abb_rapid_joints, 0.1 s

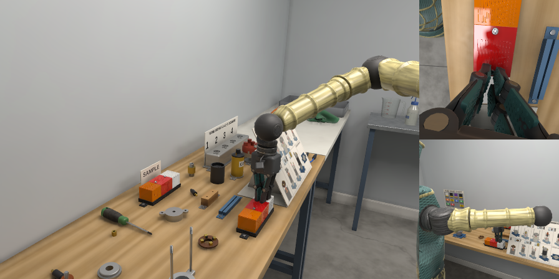R joints 94 64 66 123 80 72 -18, 584 -301 935, 0 0 -100, 98 -21 0, 8. Torso joints 771. Camera 284 647 1435, 45 -84 -31, -88 -48 3
MoveAbsJ [93.5,64.3,66.4,123.0,79.9,72.3,-17.9], vmax, fine, tool0;
g_MoveTo 7.7;
Set_torso [771.3];

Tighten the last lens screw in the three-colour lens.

MoveAbsJ [93.1,64.3,66.4,123.6,79.4,72.1,8.4], vmax, fine, tool0;
g_MoveTo 5.8;
